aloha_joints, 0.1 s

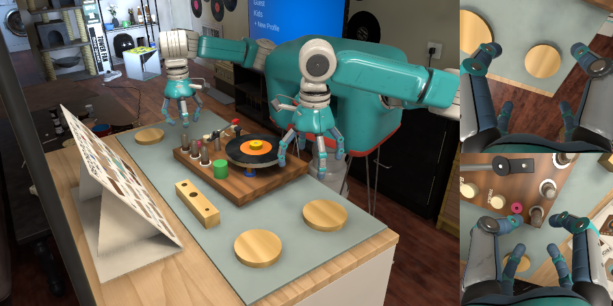R joints 107 43 -70 76 -77 101 -97, 535 -134 148, 0 0 -100, 90 -44 0, 49, tips 0 -32 124, 31 0 123, 0 31 124, -31 0 124. L joints 101 69 -66 94 -73 104 -73, 489 283 168, 1 -1 -100, -54 -84 0, 110, tips 0 62 123, 62 0 123, 0 -62 123, -61 0 123. Torso joints 273. Base. Camera 1059 710 584, -55 -68 -49, -75 65 -6
[1.763, 1.204, -1.146, 1.634, -1.273, 1.819, -1.268, 0.87, 0.000, 0.062, 0.123, 0.062, 0.000, 0.123, 0.000, -0.062, 0.123, -0.061, 0.000, 0.123, 1.860, 0.756, -1.221, 1.322, -1.340, 1.768, -1.690, 0.39, 0.000, -0.032, 0.124, 0.031, 0.000, 0.123, 0.000, 0.031, 0.124, -0.031, 0.000, 0.124, 0.273, 0.000, 0.000, 0.000]

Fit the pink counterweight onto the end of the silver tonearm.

[1.762, 1.204, -1.146, 1.634, -1.273, 1.819, -1.269, 0.87, 0.000, 0.062, 0.123, 0.062, 0.000, 0.124, 0.000, -0.062, 0.123, -0.062, 0.000, 0.123, 1.872, 0.745, -1.207, 1.409, -1.316, 1.764, -1.594, 0.31, 0.000, -0.028, 0.123, 0.028, 0.000, 0.122, 0.000, 0.028, 0.123, -0.027, 0.000, 0.123, 0.273, 0.000, 0.000, 0.000]
